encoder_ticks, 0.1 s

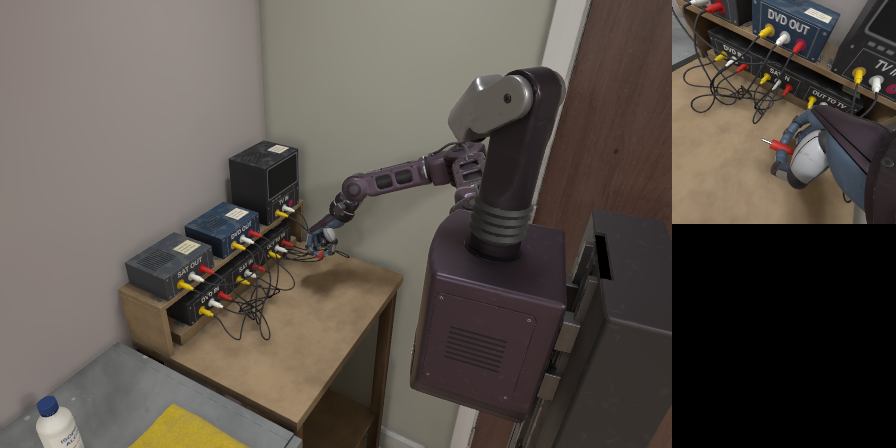R joints 75 83 -97 91 103 -41 14, 438 -387 918, -20 38 -90, 96 -9 -25, 1, tips 15 29 90, 17 47 91, 6 38 52, -8 35 47, -18 35 43. Torso joints 710. Base. Camera 56 538 1619, 30 -80 -51, -93 -37 3
2901,2988,939,3084,3224,1581,2212,1,15,29,90,17,47,91,6,38,52,-8,35,47,-18,35,43,710,0,0,2048

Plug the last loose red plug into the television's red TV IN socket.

2940,2998,960,3099,3026,1545,2643,0,17,40,84,18,37,85,6,38,52,-9,35,47,-18,34,43,710,0,0,2048
